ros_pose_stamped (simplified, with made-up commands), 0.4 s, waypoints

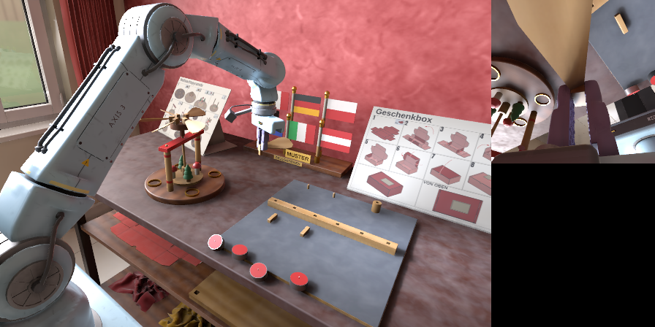R 653 -3 204, -1 1 -100, -40 -92 0, 11. Base. Camera -8 -452 500, 73 55 -41, 61 -79 3
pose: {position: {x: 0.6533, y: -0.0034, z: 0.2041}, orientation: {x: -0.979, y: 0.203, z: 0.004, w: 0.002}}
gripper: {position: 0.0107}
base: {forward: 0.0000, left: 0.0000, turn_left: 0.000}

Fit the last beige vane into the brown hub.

pose: {position: {x: 0.6378, y: 0.1381, z: 0.2558}, orientation: {x: -0.952, y: 0.306, z: -0.001, w: 0.004}}
gripper: {position: 0.0000}
base: {forward: 0.0000, left: 0.0001, turn_left: 0.000}
